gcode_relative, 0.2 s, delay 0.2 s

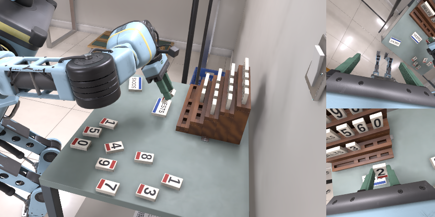R 578 -202 106, 45 -21 -87, -45 -89 -2, 33. L 474 154 384, 0 0 -100, 0 -100 0, 110. Base. Camera 356 -959 594, 22 79 -58, 97 -21 8

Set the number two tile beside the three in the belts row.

T1 G91 G1 X30.4 Y-5.0 Z-2.2 A-6.4 B-11.3 C0.6 S0.0
